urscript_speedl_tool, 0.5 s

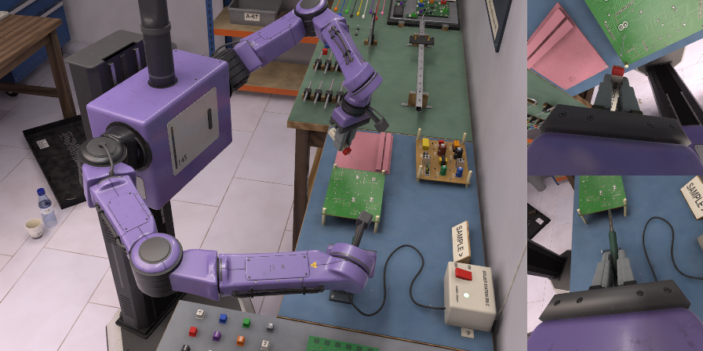R 181 862 860, 19 61 77, 97 0 -24, 14. L 201 836 1250, -14 97 20, -83 0 -56, 17. Base. Camera 1748, -1 60 80, 100 1 0

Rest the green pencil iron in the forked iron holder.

speedl(in_tool([-0.048, -0.010, 0.039, 0.00, 0.00, 0.00]), a=5) # right
rq_move(255) # right
speedl(in_tool([0.000, 0.000, 0.000, 0.00, 0.00, 0.00]), a=5) # left
rq_move(255) # left
set_base([0.000, 0.000, 0.000])
